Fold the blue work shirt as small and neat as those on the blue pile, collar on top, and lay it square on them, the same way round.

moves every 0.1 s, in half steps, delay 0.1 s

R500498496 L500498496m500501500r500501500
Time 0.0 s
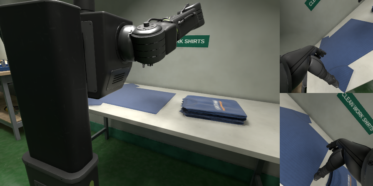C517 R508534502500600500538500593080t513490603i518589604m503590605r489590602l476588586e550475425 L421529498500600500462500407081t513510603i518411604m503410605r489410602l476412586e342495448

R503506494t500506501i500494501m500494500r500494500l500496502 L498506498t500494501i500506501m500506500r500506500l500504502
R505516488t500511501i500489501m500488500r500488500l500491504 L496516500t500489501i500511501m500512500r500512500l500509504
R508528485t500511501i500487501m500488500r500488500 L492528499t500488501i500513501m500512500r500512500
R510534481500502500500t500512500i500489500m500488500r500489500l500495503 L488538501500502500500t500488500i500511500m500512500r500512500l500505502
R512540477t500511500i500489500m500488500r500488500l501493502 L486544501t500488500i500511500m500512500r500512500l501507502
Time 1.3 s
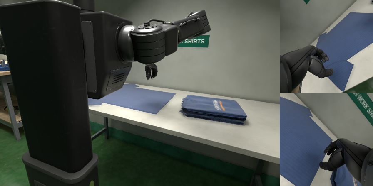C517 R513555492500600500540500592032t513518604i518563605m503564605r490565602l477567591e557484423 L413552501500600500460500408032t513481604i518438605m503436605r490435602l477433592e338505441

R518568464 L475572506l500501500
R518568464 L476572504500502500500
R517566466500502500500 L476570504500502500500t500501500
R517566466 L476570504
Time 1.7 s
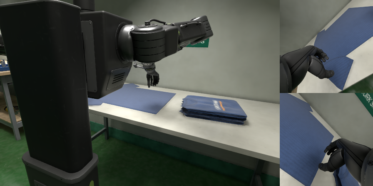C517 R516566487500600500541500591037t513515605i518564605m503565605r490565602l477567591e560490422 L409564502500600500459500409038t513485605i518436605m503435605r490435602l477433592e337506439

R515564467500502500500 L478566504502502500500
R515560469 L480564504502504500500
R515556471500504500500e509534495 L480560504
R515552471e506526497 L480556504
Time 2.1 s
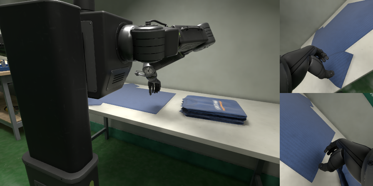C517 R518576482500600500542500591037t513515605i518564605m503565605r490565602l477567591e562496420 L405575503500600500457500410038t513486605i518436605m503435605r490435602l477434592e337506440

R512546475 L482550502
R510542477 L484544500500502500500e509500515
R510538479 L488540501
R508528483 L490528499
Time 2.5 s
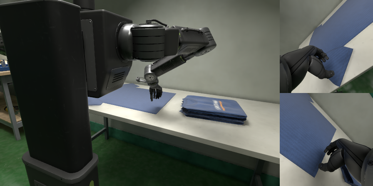C517 R520584479500600500543500590037t513515605i518564605m503565605r490565602l477567591e563501420 L402584504500600500456500410038t513486605i518436605m503435605r490435602l477434592e338506442

hold
L498504498
L500500498
hold
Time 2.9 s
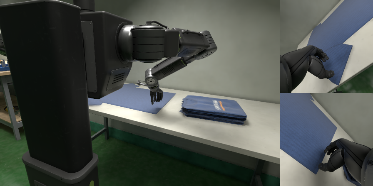C517 R521587477500600500543500590037t513515605i518564605m503565605r490565602l477567591e563502419 L401587504500600500456500410038t513486605i518436605m503435605r490435602l477434592e339506443

hold
hold
hold
hold
R502498496 L502496498
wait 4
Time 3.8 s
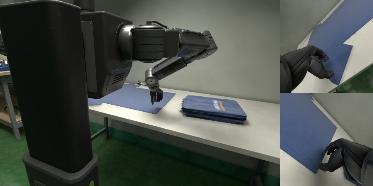C517 R521587477500600500543500590037t513515605i518564605m503565605r490565602l477567591e564502419 L401587504500600500456500410038t513486605i518436605m503435605r490435602l477434592e339506443

R500504498 L498504498
R500512498 L496510498
R500518498 L492516499
R502522498 L492520501
R502526496 L492524501
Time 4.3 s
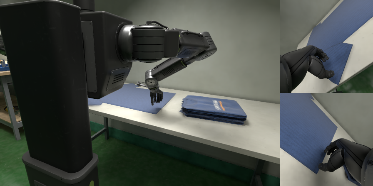C517 R521589477500600500543500590037t513515605i518564605m503565605r490565602l477567591e563504419 L400589504500600500456500410038t513486605i518436605m503435605r490435602l477434592e339506444

R500530496 L492528501
R500532496 L492530501
R500534498 L494532499
R500534498e498534498 L496532500
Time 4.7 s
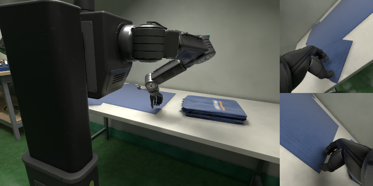C517 R521595477500600500543500590037t513515605i518564605m503565605r490565602l477567591e563508420 L399594505500600500456500410038t513486605i518436605m503435605r490435602l477434592e340506446

R500532498e501540492 L498532498e514510517
R502530498502502500500e499536494 L500530498e510512517
R502528498 L500528496
R500524496 L500522498
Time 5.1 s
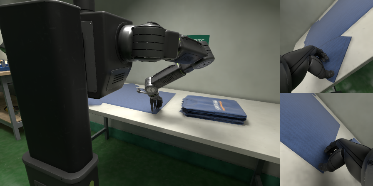C517 R521600477500600500544500590037t513515605i518564605m503565605r490565602l477567591e562513419 L398600505500600500456500410038t513486605i518436605m503435605r490435602l477434592e342507449

R500520498 L500518498
L500512498
hold
hold
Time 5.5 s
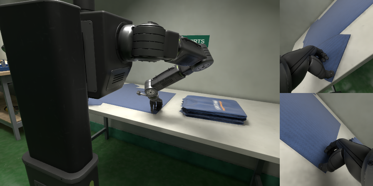C517 R521602477500600501544499590037t513515604i518565605m503565605r490565602l477567591e562515419 L398602505500600500456500410038t512486604i518435605m503435605r490435602l477434592e343508450

hold
Rt500501500i500498500m500498500r500498500l500498500 Lt500498500i500502500m500502500r500502500l500502500
Rt500506499i500497500m500499500r500494500l500494500 Lt501493499i500503500r500506500l500505500
Rt501513498i500494500m500497500 Lt501485497i500507499m500504499
Rt501517497i500492499m500496500 Lt502480495i500510498m500505499r500504500l500504500
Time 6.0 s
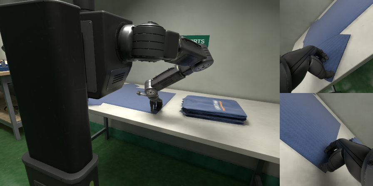C517 R521602477500600501544499590033t513518604i518564605m503564605r490562602l477563591e562515419 L398602505500600500456500410034t512483604i518437605m503436605r490438602l477437592e343508450

Rt501512498r500497500l500498500 Lt501487497r500503500l500503500
Rt500503500m500497500r500496500l500497500 L500502498t500497500i500504500m500503500r500504500l500504500
Rt499498501m500498500r500495500l500496500 Lt500504502r500504500l500504500
Rt499496501i500499500l500496500 Lt499506502i500500501m500501501r500504500l500504500
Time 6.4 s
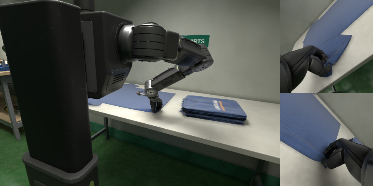C517 R521602477501600501544499590015t514530602i518557604m503559604r490557602l477559591e562515419 L398602505501600500456501410014t514469601i518444604m503441604r490443602l477441592e343508450

Rt499496501 Li500499501
Rt500495501i500500501r500501500l500500501 Lt500505502i500498501m500500501r500499500l500499500
Rt500493501i500502501m500501501r500504500l500504500 Lt500507502i500496501m500498501r500495500l500495500
Rt500492501i500503501m500502501r500506500l500506500 Lt500508502i500495501m500497501r500493500l500493500
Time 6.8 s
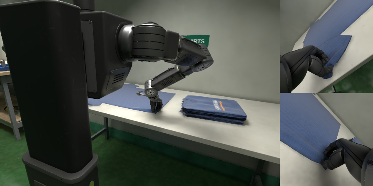C517 R521602477500600501544499590019t513526603i517557605m503558604r490555602l477557592e562515419 L398602505501600500456501410019t513474603i517444605m503442605r490445602l477443592e343508450

Rt499493501m500502501r500505500 Lt500508501
Rt499494501i500504501m500502501 Lt499508501i500496500
Rt499495501 Lt499508501i500496500
Ri500504500m500502500 Lm500498501
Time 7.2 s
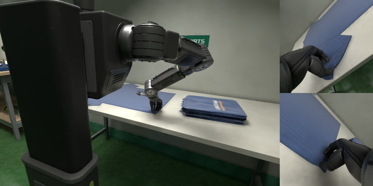C517 R521602477500600501544499590028t513519604i517559605m503560605r490561602l477562592e562515419 L398602505501600500456500410027t513480604i517440605m503440605r490439602l477437592e343508450

Rt500501500i500501500m500501500r500497500l500497500 Lt500502500i500499500m500499500r500503500l500502500
Ri500499500l500498500 Lt500495499i500503500m500501500r500506500l500506500
Rt501507499i500496500m500498500r500494500l500494500 Lt501489498i500506499m500503499
Rt501513498i500493499m500497500 Lt502483496i500509498m500504499
